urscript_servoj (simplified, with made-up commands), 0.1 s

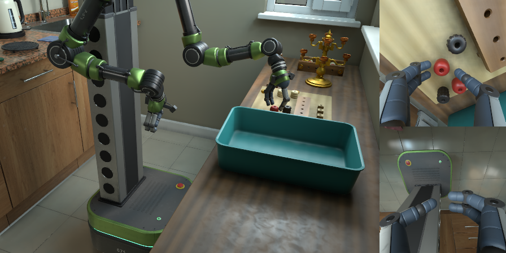R joints -4 -46 130 40 -91 91, 141 -147 742, -13 -1 -99, 6 -100 0, 19, tips 0 -19 130, 12 18 131, -12 17 130. L joints -5 11 98 23 -75 146, 576 139 813, 0 0 -100, 77 -64 0, 45, tips 0 31 145, 12 -30 146, -12 -31 147. Torso joints 583. Base. Camera 680 -1215 1376, -30 83 -46, 94 35 3
right: servoj([-0.0703, -0.8006, 2.2685, 0.6944, -1.5836, 1.5932])
right: rq_move(216)
right: set_thumb([0.000, -0.019, 0.130])
right: set_index([0.012, 0.018, 0.131])
right: set_middle([-0.012, 0.017, 0.130])
left: servoj([-0.0816, 0.1850, 1.7083, 0.3932, -1.3130, 2.5458])
left: rq_move(164)
left: set_thumb([0.000, 0.031, 0.145])
left: set_index([0.012, -0.030, 0.146])
left: set_middle([-0.012, -0.031, 0.147])
set_torso([0.583])
set_base([0.000, 0.000, 0.0000])

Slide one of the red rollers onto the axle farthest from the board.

right: set_index([0.012, 0.018, 0.130])
right: set_middle([-0.012, 0.018, 0.130])
left: servoj([-0.0812, 0.1725, 1.6777, 0.3986, -1.2689, 2.5264])
left: rq_move(181)
left: set_thumb([0.000, 0.027, 0.145])
left: set_index([0.012, -0.026, 0.146])
left: set_middle([-0.012, -0.025, 0.147])
set_base([0.000, 0.000, -0.0003])
